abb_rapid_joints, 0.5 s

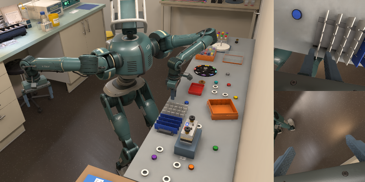R joints 121 27 69 110 62 86 40, 57 -589 192, 0 0 -100, 0 -100 0, 110. L joints 110 27 -105 118 104 -77 118, 352 62 89, -1 0 -100, 52 -86 -1, 22. Torso joints 343. Base. Camera 1226 -757 915, -70 46 -55, 57 82 -5
T_ROB_R: MoveAbsJ [121.1,26.6,69.3,109.7,62.3,85.8,39.7], vmax, fine, tool0;
T_ROB_R: g_MoveTo 110.0;
T_ROB_L: MoveAbsJ [110.0,27.1,-105.1,118.1,103.8,-77.2,118.1], vmax, fine, tool0;
T_ROB_L: g_MoveTo 21.8;
Set_torso [342.8];
Set_base [0.0,0.0,0.0];

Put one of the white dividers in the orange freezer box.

T_ROB_L: MoveAbsJ [108.9,27.0,-105.9,118.3,102.2,-76.2,118.5], vmax, fine, tool0;
Set_base [0.0,0.1,0.0];
